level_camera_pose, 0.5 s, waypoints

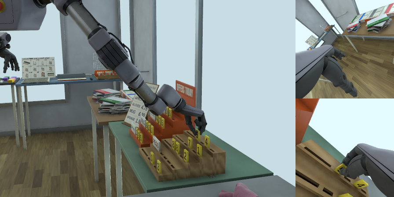R 211 421 1395, 21 98 -5, 94 -19 27, 5, tips 15 35 125, 21 55 126, 5 55 126, -11 40 66, -27 38 59. L -837 201 2017, 0 100 0, -24 0 -97, 96, tips 15 12 123, 26 -105 124, 5 -106 125, -16 -106 122, -40 -102 103. Base. Camera 547, 0 19 98, 100 2 0
R553605599521598495594481527005t500500500i500500500m500500500r500500500l500500500 L291550754500600500476500403096t500500500i500500500m500500500r500500500l500500500 B500500500

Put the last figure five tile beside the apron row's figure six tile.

R550595605524597497594478526000t506545474i498479489m500478486r500501495l500500497
